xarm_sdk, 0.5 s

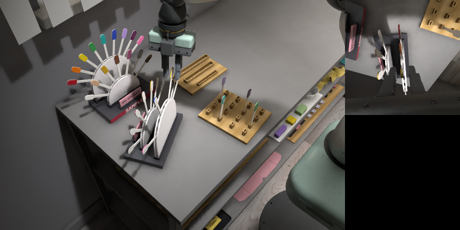R 498 268 204, -8 16 -98, -89 -45 0, 22. Camera 21 716 793, 48 -44 -76, -71 -70 -4
arm.set_servo_cartesian([497.6, 268.4, 204.2, 179.9, 10.2, -63.5])
arm.set_gripper_position(169)

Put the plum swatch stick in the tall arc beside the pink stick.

arm.set_servo_cartesian([509.4, 242.0, 221.8, 179.9, 10.2, -63.5])
